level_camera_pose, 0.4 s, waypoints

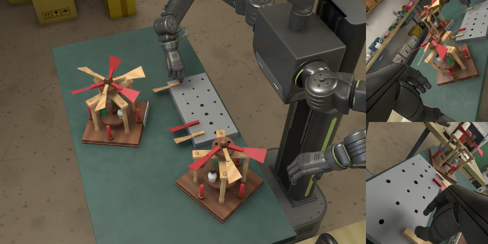R -30 1151 1220, 0 100 -1, 33 -1 -94, 12, tips 13 21 104, 12 57 105, 5 36 62, -8 34 55, -18 33 50. L 307 970 651, 0 100 0, 96 0 -28, 36, tips 12 -15 104, 18 -63 105, 3 -64 105, -10 -64 102, -23 -66 92. Base. Camera 1233, -1 75 66, 100 1 0
R492788555500600499533499406012t500500500i500500500m500500500r500500500l500500500 L577742413500600500596500472036t500500500i500500500m500500500r500500500l500500500 B500500500

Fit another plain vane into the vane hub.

R491789559500600500532500405013i500499500m500500499l499500499 L577743413500600500596500472036r500499500
